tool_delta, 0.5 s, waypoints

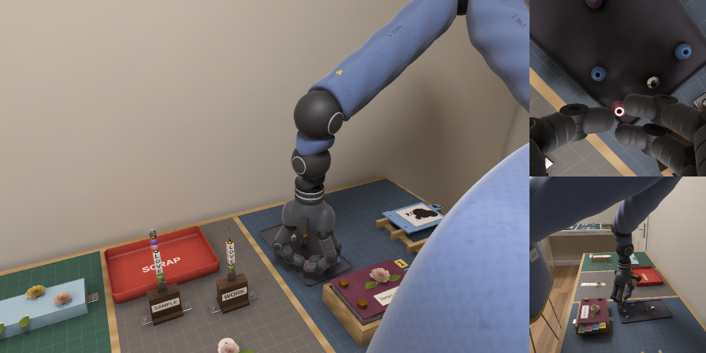R 88 576 677, 0 100 0, 95 0 -30, 3, tips 0 -14 158, 15 14 161, -15 8 159. Camera 609, 0 46 89, 100 1 0

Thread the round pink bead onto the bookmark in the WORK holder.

R487494460500500501497t500504498i500497498m500500500
